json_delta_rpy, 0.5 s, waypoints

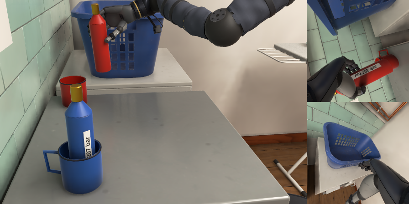R 555 40 381, 0 0 -100, 100 0 0, 96, tips 15 -12 123, 21 106 124, 4 106 125, -13 107 122, -28 104 102. L 654 461 218, -1 87 -50, -100 0 1, 45, tips 16 -16 124, 21 -76 125, 3 -76 125, -12 -76 122, -27 -75 109. Camera -52 1119 413, 55 -73 -40, -80 -60 1

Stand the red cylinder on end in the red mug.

{"right": {"position": {"x": -0.7, "y": -0.7, "z": 0.4}}, "left": {"position": {"x": 56.5, "y": 75.4, "z": -0.9}, "rotation": {"roll": 7.4, "pitch": -0.6, "yaw": -2.6}, "grip": 0.32, "thumb": {"thumb_x": -1.4, "thumb_y": -34.0, "thumb_z": -10.0}, "index": {"index_x": -0.8, "index_y": 18.1, "index_z": -4.0}, "middle": {"middle_x": 0.4, "middle_y": 9.4, "middle_z": -2.2}, "ring": {"ring_x": 0.7, "ring_y": 4.4, "ring_z": -0.7}, "little": {"little_x": -0.5, "little_y": 0.0, "little_z": 0.0}}}
